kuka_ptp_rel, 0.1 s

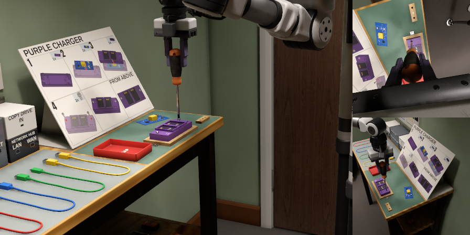R joints -57 108 77 128 68 88 36, 590 -73 196, 0 0 -100, -94 33 0, 33. Torso joints 614. Camera 292 1515 518, 18 -94 -29, -98 -18 -5

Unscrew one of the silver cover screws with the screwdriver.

PTP_REL {A1 -0.08, A2 0.65, A3 0.03, A4 -0.49, A5 -0.92, A6 -0.26, A7 -11.82}
GRIP(23.9)
SET_torso({t1 -1.3})
